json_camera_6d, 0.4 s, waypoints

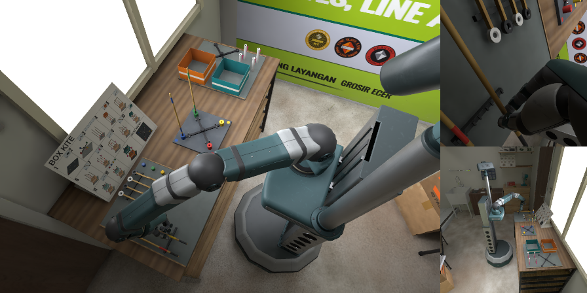R -198 335 975, 37 76 53, 42 -65 63, 0, tips 15 38 125, 16 55 126, 6 41 65. Base. Camera 1076, -3 -48 -88
{"arm": {"position": [-0.198, 0.335, 0.975], "rotation": [-0.826, 0.013, 0.564, 0.421, -0.650, 0.633], "gripper": 0.000, "thumb": [0.015, 0.038, 0.125], "index": [0.016, 0.055, 0.126], "middle": [0.006, 0.041, 0.065]}, "base": [0.000, 0.000, 0.000]}

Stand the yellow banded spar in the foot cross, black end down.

{"arm": {"position": [-0.198, 0.335, 0.975], "rotation": [-0.821, 0.015, 0.570, 0.426, -0.649, 0.631], "gripper": 0.000, "thumb": [0.015, 0.045, 0.123], "index": [0.017, 0.049, 0.124], "middle": [0.006, 0.042, 0.066]}, "base": [-0.031, 0.001, -0.053]}
